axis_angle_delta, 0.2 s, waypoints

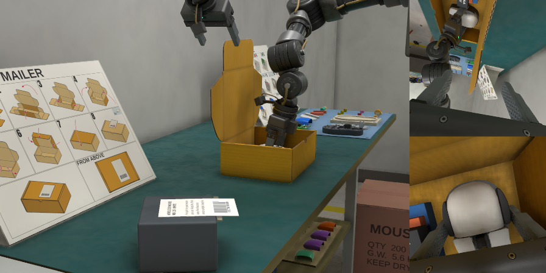R 482 -112 26, 26 -1 -97, -3 -100 0, 96. L 571 72 350, -2 -74 -67, 100 -3 1, 81. Base. Camera 86 1289 379, 39 -90 -20, -92 -39 -1

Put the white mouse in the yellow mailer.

right position: 0.1 -0.1 0.0; rotation: 0.79 -0.48 -0.38 0.2; gripper: 10.6
left position: -0.1 0.0 0.0
base: 0.0 0.0 0.0
